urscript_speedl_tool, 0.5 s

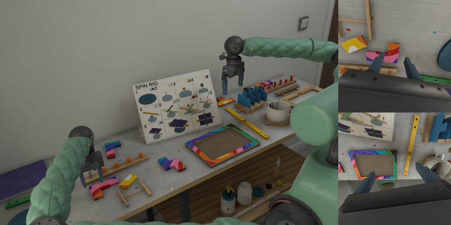R 260 654 1338, 0 100 0, 74 0 68, 110. L -360 810 905, 0 100 0, -92 0 -39, 55. Base. Camera 889, -4 50 87, 100 7 0

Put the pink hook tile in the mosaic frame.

speedl(in_tool([0.000, 0.000, 0.000, 0.00, 0.00, 0.00]), a=5) # right
rq_move(0) # right
speedl(in_tool([0.000, -0.005, 0.043, 0.00, 0.00, -0.16]), a=5) # left
rq_move(128) # left
set_base([0.000, 0.000, 0.000])
